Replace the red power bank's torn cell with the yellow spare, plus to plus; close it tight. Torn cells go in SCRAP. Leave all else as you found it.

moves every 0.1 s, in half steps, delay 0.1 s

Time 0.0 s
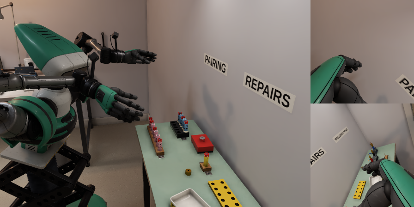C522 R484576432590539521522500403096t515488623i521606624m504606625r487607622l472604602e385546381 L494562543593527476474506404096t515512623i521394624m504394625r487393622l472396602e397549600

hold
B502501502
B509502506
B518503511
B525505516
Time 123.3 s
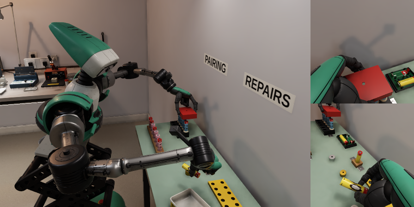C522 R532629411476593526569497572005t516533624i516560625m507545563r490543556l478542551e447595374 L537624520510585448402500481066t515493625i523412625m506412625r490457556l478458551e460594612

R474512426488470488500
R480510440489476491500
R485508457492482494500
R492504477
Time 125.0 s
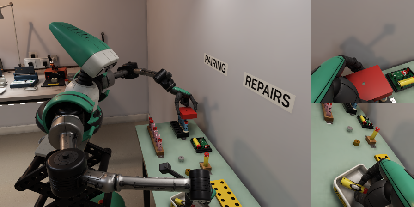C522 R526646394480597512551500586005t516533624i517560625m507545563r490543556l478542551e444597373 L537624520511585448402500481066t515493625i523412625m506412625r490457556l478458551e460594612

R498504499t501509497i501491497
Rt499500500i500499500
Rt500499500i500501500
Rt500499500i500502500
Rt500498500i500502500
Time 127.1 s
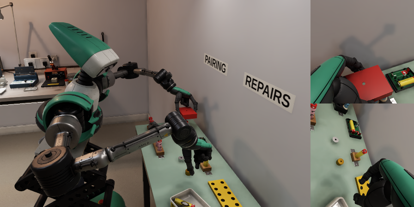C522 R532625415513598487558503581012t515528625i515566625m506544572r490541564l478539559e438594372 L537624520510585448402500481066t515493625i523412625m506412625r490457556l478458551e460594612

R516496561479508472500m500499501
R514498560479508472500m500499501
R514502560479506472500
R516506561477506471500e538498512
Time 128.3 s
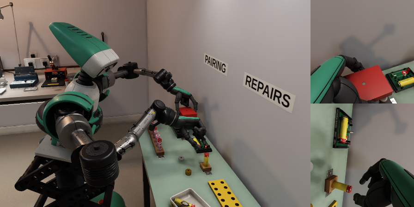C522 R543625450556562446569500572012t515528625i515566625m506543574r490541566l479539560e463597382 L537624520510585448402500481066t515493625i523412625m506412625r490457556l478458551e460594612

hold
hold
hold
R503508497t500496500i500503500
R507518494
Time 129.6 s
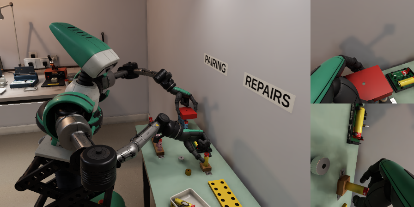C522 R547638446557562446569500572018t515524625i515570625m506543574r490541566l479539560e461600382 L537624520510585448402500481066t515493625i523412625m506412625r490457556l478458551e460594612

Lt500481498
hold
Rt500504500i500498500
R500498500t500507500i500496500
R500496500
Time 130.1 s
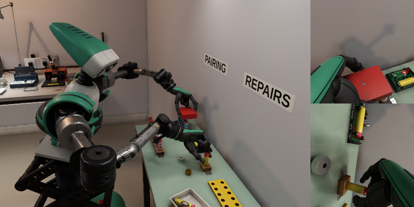C522 R547638446557562446569500572017t515524625i515569625m506543574r490541566l479539560e461600381 L537624520510585448402500481066t515493624i523412625m506412625r490457556l478458551e460594612

Rt500506500i500496500
Rt500505500i500496500
R499498502t500505500i500496500
Rt500505500i500496500
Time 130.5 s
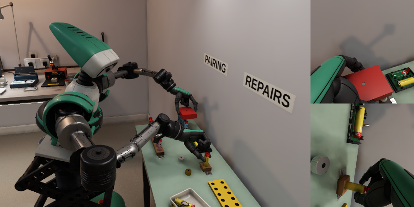C522 R547638446557562446569500572007t515532625i515565625m506543574r490541566l479539560e461600381 L537624520510585448402500481066t515493624i523412625m506412625r490457556l478458551e460594612

Rt500503499i500497499
Rt501509496i501491497m500500498r500500498l500500498 Lt502482499
Rt502515494i503485495m500500497r500500497
Rt502517494i503484495m500500497l501500497
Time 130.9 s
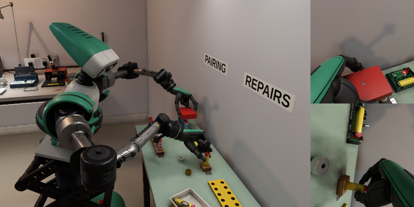C522 R547637447557562446569500572005t515534625i515563625m506543574r490541565l479539559e461600382 L537624520510585448402500481066t515493624i523412625m506412625r490457556l478458551e460594612

Rm500500497r500500497
R498498499m500500497r500500497l501500498
R498494499m500500497l500500498
R500488500m500500497r500500497l500500498
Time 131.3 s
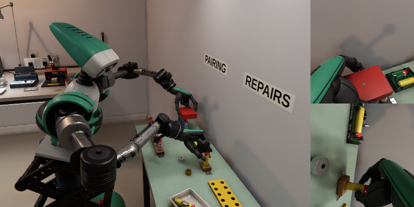C522 R547637446557562446569500572003t515535624i516562625m506544570r491540562l480539556e461600382 L537624520510585448402500481066t515493624i523412625m506412625r490457556l478458551e460594612

R500480500
R500472500m500500497r499501497l500501498
R499460502502502501500
R500450504507504505500m500500497l500501498
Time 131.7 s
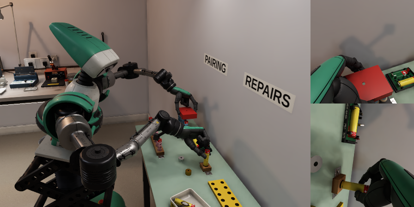C522 R547633446557562446569500572003t515535624i516562625m507544567r490540559l479540554e461599381 L537624520510585448402500481066t515493624i523412625m506412625r490457556l478458551e460594612

R504460510516508509500
R509478515525510513500m500501498r500501499l500501498
R511488515529512514500
R509492515529512514500
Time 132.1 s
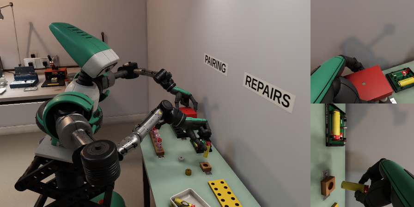C522 R548626448550571450573496568003t515535624i516562625m507544564r490541557l478541552e464597383 L537624520510585448402500481066t515493624i523412625m506412625r490457556l478458551e460594612

R509494515529512514500r500501499e511492509
R508494516529512514500e511492509
R509494515529512514500e510496508
R511496515529512514500
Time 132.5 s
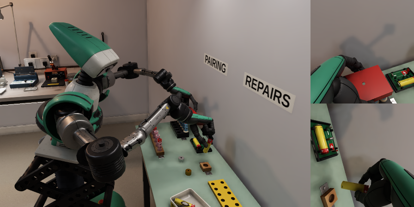C522 R550625452537585463580491559004t515535624i516562625m507545563r490542556l478542551e466595385 L537624520510585448402500481066t515493624i523412625m506412625r490457556l478458551e460594612

R511498515529512514500
R509502515529512514500
R509502515529512514500
R509502515529512514500
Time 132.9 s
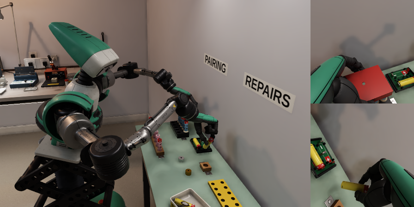C522 R552625456524595481586488549004t515535624i516562625m507545563r490543556l478542551e469596387 L537624520510585448402500481066t515493624i523412625m506412625r490457556l478458551e460594612

R510506513529512514500
R510510513526512515500
R510510513527512513500
R509512515529514514500
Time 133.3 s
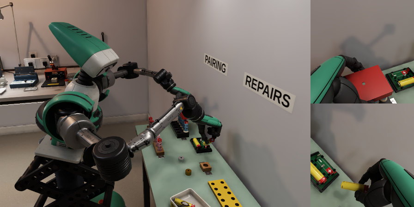C522 R554627460512599500592489539004t515535624i516562625m507545563r490543556l478542551e470598388 L537624520510585448402500481066t515493624i523412625m506412625r490457556l478458551e460594612

R509512515529514514500
R510512513529512514500
R508514512529512514500e502506501
R507514514529512514500
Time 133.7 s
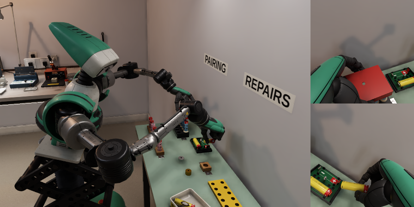C522 R556630464501598521596493527004t515535624i516562625m507545563r490543556l478542551e471600389 L537624520510585448402500481066t515493624i523412625m506412625r490457556l478458551e460594612

R510514513529512514500t503515495
R507512514527512513500
R503508508516508509500
hold
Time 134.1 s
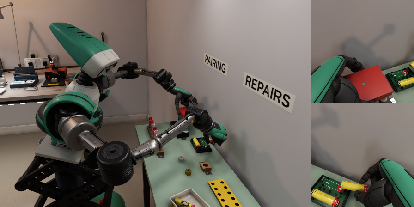C522 R557633468494591541598499517004t516534624i516562625m507545563r490543556l478542551e471603389 L537624520510585448402500481066t515493624i523412625m506412625r490457556l478458551e460594612

hold
hold
R494502524501502498500
R489504547503506497500
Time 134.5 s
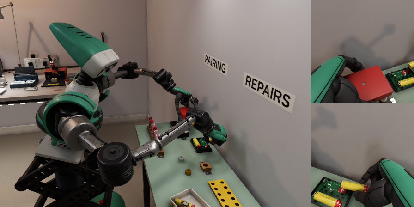C522 R557633468493590543599500516004t516534624i516562625m507545563r490543556l478542551e471603389 L537624520510585448402500481066t515493624i523412625m506412625r490457556l478458551e460594612

R486506559503506497500
R488508554503506499500
R492516536
R496522514
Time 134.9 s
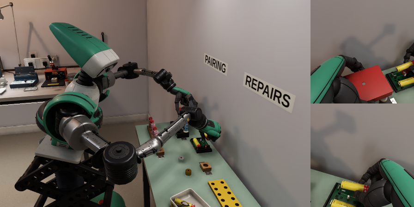C522 R555635480496589546599498512004t516534624i516562625m507545563r490543556l478542551e474604393 L537624520510585448402500481066t515493624i523412625m506412625r490457556l478458551e460594612

R498522504
R500516500
R499512502
R498508504
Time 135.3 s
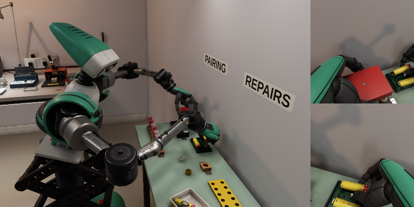C522 R555639481496589546599498512004t516534624i516562625m507545563r490543556l478542551e475606393 L537624520510585448402500481066t515493624i523412625m506412625r490457556l478458551e460594612

R498504504
R498502504503500499500
R497506501513500501500e492500492
R499512497522500505500
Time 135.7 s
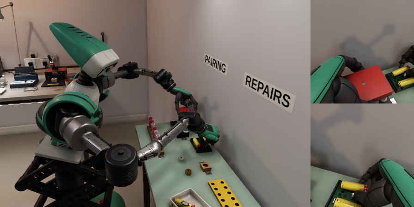C522 R555641482496588548599498512004t516535624i516562625m507545563r490543556l478542551e475607393 L537624520510585448402500481066t515493624i523412625m506412625r490457556l478458551e460594612

R500514496524500506500
R500516496522500505500
R501512498516500502500
R500508500506500500500
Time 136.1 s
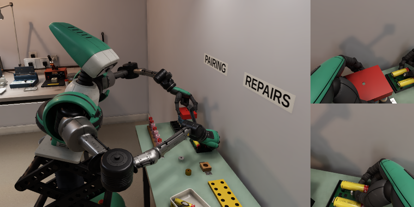C522 R555644482493579561599500512004t516535624i516562625m507545563r490543556l478542551e472609391 L537624520510585448402500481066t515493624i523412625m506412625r490457556l478458551e460594612

R499502502488500497500
R498498504470500494500
R498498506464502494500
R500500506466502494500 Lt500481499i499509500
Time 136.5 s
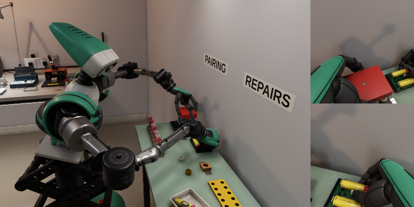C522 R555644482495586551599499512004t517534624i516562625m507545563r490543556l478542551e473609392 L537624520510585448402500481066t515493624i523412625m506412625r490457556l478458551e460594612

R501500503477500497500
R500502500
hold
hold
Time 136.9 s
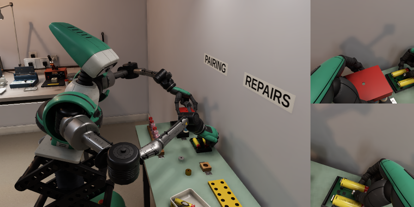C522 R555644482497592540599498512004t517534624i516562625m507545563r490543556l478542551e476607395 L537624520510585448402500481066t515493624i523412625m506412625r490457556l478458551e460594612

Rt500508498i501492498
Rt499500500i500499500
Rt500499500i500501500
Rt500498500i500501500
Rt500497500i500502500
Rt500497500i500503500
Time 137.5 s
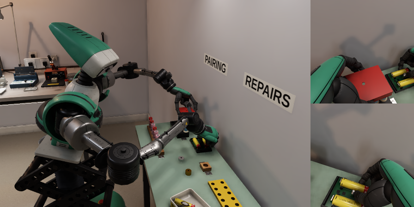C522 R555644482497592540599498512006t517533624i516564626m507545563r490543556l478542551e476607395 L537624520510585448402500481066t515493624i523412625m506412625r490457556l478458551e460594612

Rt499495500
Ri500501499
Rt499495501i500499500
Rt499495501i500499500
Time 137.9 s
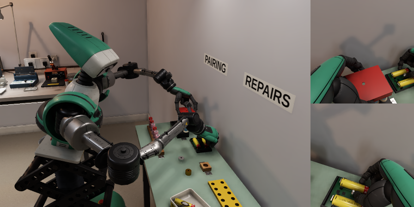C522 R555644482497592540599498512009t518532623i516566625m507545563r490543556l478542551e476607395 L537624520510585448402500481066t515493624i523412625m506412625r490457556l478458551e460594612

R497492501t499494501
R497472501
R496450498498498499500
R492436494497492497500t500499500
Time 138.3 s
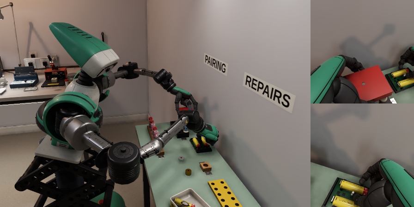C522 R555641482497592539599499512014t516527624i516566625m507545563r490543556l478542551e476606395 L537624520510585448402500481066t515493624i523412625m506412625r490457556l478458551e460594612

R484442487495484496500m500499504r500498502l500499501e492474488
R476466479493474495500t499501500i499501500m500499507r500498506l501498505e484480480
R472486473492468494500m500499508r500500505l500499504
R470498472490466494500t499500500m500500503r500500503l500499503 Lt502481499
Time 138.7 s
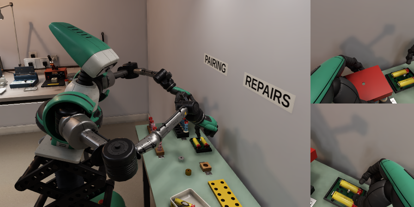C522 R550631478495594534596496527013t516527624i516566625m507543568r490541560l478540554e474601392 L537624520510585448402500481066t515493624i523412625m506412625r490457556l478458551e460594612

R470498472490466494500m500500502r500500502l500500502
R470498474492468494500m500500502r500500502
R470500474492468494500r500500502
R470500472490466494500m500500502r500500502l500500502
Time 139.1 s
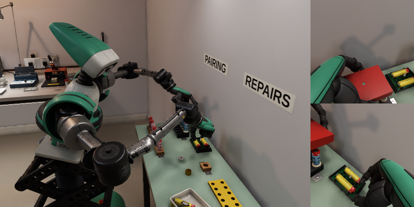C522 R544631472493596526587493550014t516526624i515567625m507543571r490541563l478540556e469601388 L537624520510585448402500481066t515493625i523412625m506412625r490457556l478458551e460594612

R468500472490466494500m500500502r500500502
R468500474490466494500r500500502
R470498474490466494500l501500501
R470498472490468494500r500499501l501500501
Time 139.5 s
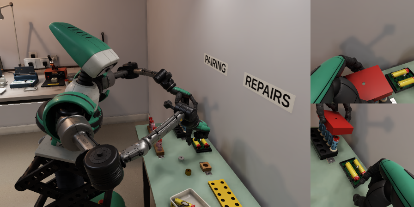C522 R537631466493599516571494570014t516526624i515567625m507543573r490541565l478540558e465601384 L537624520510585448402500481066t515493625i523412625m506412625r490457556l478458551e460594612

R468500474492468494500r500499501
R468500474492468494500
R468498472490466494500
R470498472490466494500e483490489
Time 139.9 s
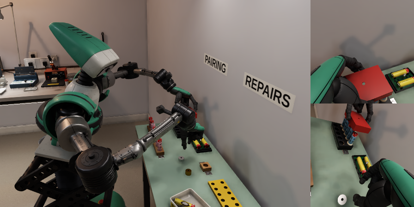C522 R531631459496600507552496586014t516526624i515567625m507543574r490540566l479540559e460601381 L537624520510585448402500481066t515493625i523412625m506412625r490457556l478458551e460594612

R473500476492472494500
R479500483493478495500
R485498489496486498500
R493498495498494499500
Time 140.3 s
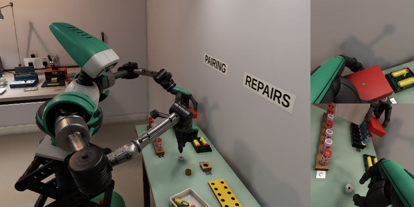C522 R526631454500600501534499594014t516526624i515567625m507543574r490540566l479540559e457600379 L537624520510585448402500481066t515493625i523412625m506412625r490457556l478458551e460594612

hold
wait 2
Rt499496501i500506501m499500505
Rt499484502i501518502m498505522
Rt499471501i504529501m498527543
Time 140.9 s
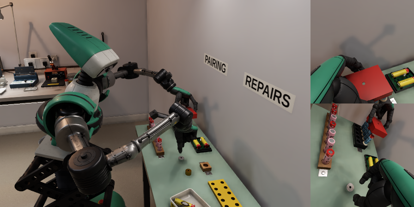C522 R525631454500600500533500595015t515526624i515568626m507543575r490540566l479540559e456600379 L537624520510585448402500481066t515493625i523412625m506412625r490457556l478458551e460594612

Rt500467498i504530498m499551545
Rt501476497i503520497m501551529
Ri505511497m501540508
Rm501520500
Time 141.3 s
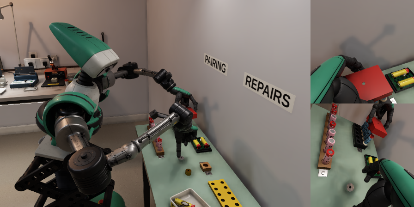C522 R525631454500600500533500595087t515492624i519602625m505587625r490540566l479540559e456600379 L537624520510585448402500481066t515493625i523412625m506412625r490457556l478458551e460594612

hold
hold
Lt500482499i500509500
Rt500505501i501500500m500498500
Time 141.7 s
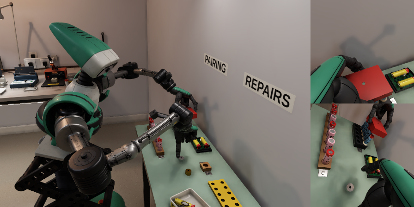C522 R525631454500600500533500595096t515488623i523602625m506606625r490540566l479540559e456600379 L537624520510585448402500481066t515493625i523412625m506412625r490457556l478458551e460594612

R499504502t500511501i500495500m500492500 L505500483
R498508504t500515501i500490500m500488500 L512500460502500501500
R500510504t499513500i500493499m500488500 L522500436504500502500
R501510503t499512500m500488500 L528502416506500500500e564490434
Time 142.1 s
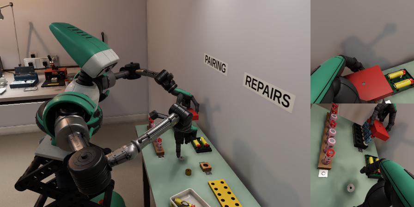C522 R525632455500600500533500595079t516501625i523593627m506597625r490540566l479540559e456600379 L539624515510585449402500481066t515493624i524412625m506412625r490457556l478458551e464594609

R501510503t500513500i500495499m500488500 L530502406506500500500e565486421
R498508504t500514500i500489500m501488500 L530500406504500500500e558490418
R498508506t500512500i500488500m501488500 L528506412504500500500e552494418
R498510506t500503500i500489500m500488500 L528516418504500500500e542500420
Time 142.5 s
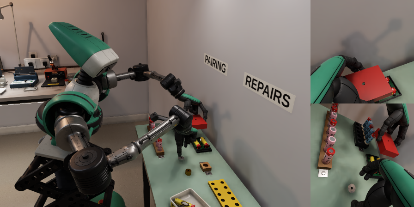C522 R525634455500600500533500595052t515516625i523585626m506582625r490540566l479540559e457600379 L546625495509587452402500481066t515493624i524412625m506412625r490457556l478458551e478592592

R500510504t500502500i500490500m500495500 L520536441e528512442
R500506504t500502500i500495500m500496500 L510550472e512520472
R498510506t500499500i500499500m500499500 L501554492500498500500
R500508506t500505499i500498499m500495499r500500499 L501536498t502481499
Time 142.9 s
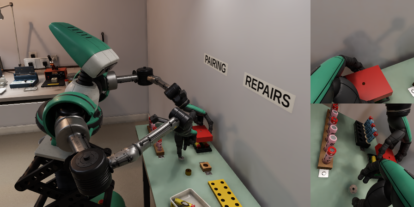C522 R525637456500600500533500595039t515520625i523574626m506574625r490540566l479540559e457601379 L549634484509588454402500481066t515493624i524412625m506412625r490457556l478458551e484595580

R498512504t500501500i500499500m500499500r499500500 L499534502
R501508503t501507499i500495499m500497499r500500499 L499528502
R500508504t500499500i500499500m500501500r500500501 L500522500
R498510504 L500518500
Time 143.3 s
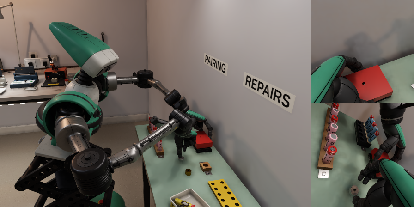C522 R525639457500600500533500595032t515524624i523572625m506571625r490540566l479540559e457601379 L549641484509588454402500481066t515493625i524412625m506412625r490457556l478458551e484598579

R498516504m500502501 L500516500
R499524502 L499512502
R500528500l500499501 L499506502
R498524499
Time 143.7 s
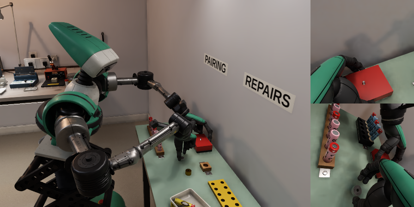C522 R525643458500600500533500595036t515521624i523572625m506573625r490540566l479540559e457602379 L549644484509588454402500481066t516493625i524412625m507412625r490457556l478458551e484600579

R500514500
hold
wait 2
R498500499t500504500i500497500m500495500 Lt500489500i499506500m500505500
R500502500i500496500 Lt500498500i500501500m500501500
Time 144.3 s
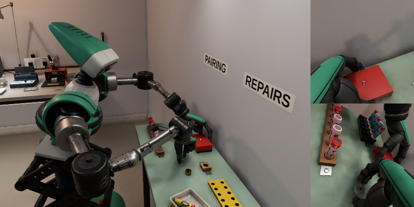C522 R525646458500600500533500595036t515521624i523572625m506573625r490540567l479539560e457603379 L549644484509588454402500481066t516493625i524412625m507412625r490457556l478458551e484600579

Rt500504500m500495499 Lt500501500i500499500m500499500
Rt500504500i500496500m500494499 Lt500501500i500498500m500499500
Ri500496500m500495500 Lt500502500i500498500m500498500
Rt500503500i500496500 Lt500502500i500497500m500497500
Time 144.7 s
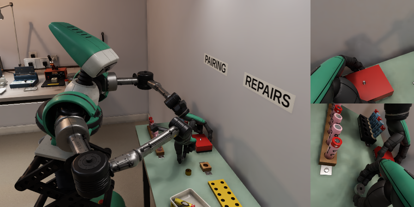C522 R525647458500600500533500595026t515526624i523568625m506566625r490540567l479539560e457603379 L549644484509588454402500481070t516495625i524410625m507410625r490457556l478458551e484600579

Rt500503500i500496500m500496500 Lt499508500i500493500m500493500r500502502l500501502
Rt500504500i500496500m500495500 Lt499507500i500495500r500501504l500501503
Rt500499500i500496500m500499500 Lm499496500r500503505l501502506
Ri500496500m500501500 L500496500r500501506l500501504
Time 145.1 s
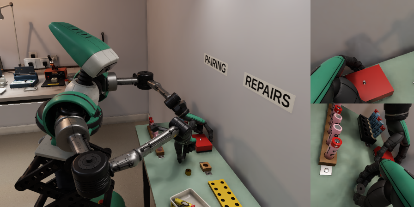C522 R525646458500600500533500595020t515528624i523563625m506562626r490540567l479539560e457603379 L549644484509588454402500480082t516501625i524404626m507404626r490458558l478459552e484600579

Rt500502500i500501500m500498499 L500484500
R498498499t501509498i500499499m500495498r500500499l500501499 L498468499i499500500r500500504l500500502e502478501
R498488499t501513498i499497499m500493498r500500497l501500497 L490448502505502498500
R499474502t500507498i500498499m500495498 L479436509511502494500r500500502
